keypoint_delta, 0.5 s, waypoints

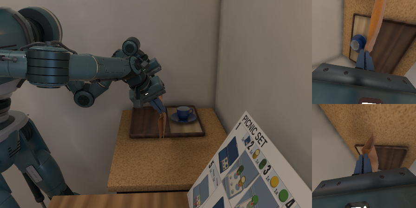R 11 389 956, 47 80 36, -87 48 7, 2. L 5 387 1157, 50 87 0, -87 50 -1, 3. Camera 549, -1 36 93, 100 2 0

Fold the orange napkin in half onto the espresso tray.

R527516615501490518493494519 L523515624497503503505498503
